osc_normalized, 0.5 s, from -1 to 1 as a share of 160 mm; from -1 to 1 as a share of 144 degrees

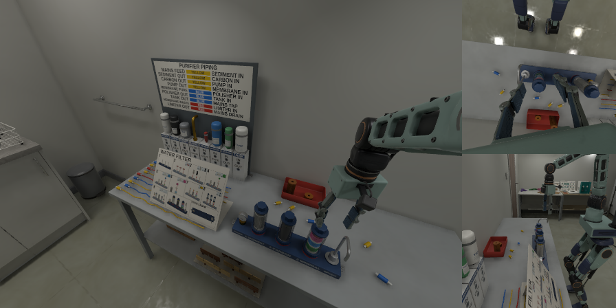R 415 41 301, 0 0 -100, -38 92 0, 70. Base. Camera 0 174 740, 75 37 -55, 44 -90 0

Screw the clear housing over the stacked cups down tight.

done
